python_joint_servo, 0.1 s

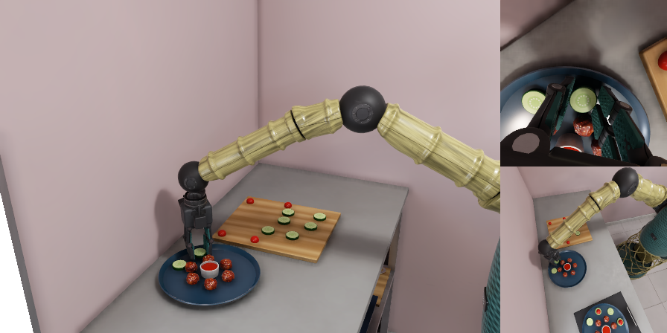R joints 122 -4 10 62 -7 -61 63, 952 -91 836, -1 -1 -100, -78 -63 1, 38. Torso joints 480. Base. Camera 383 1049 1659, 31 -86 -41, -94 -33 -1
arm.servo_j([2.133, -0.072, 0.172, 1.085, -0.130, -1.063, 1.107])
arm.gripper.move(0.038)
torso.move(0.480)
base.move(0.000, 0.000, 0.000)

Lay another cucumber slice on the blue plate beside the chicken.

arm.servo_j([2.125, -0.073, 0.171, 1.085, -0.129, -1.053, 1.107])
arm.gripper.move(0.035)
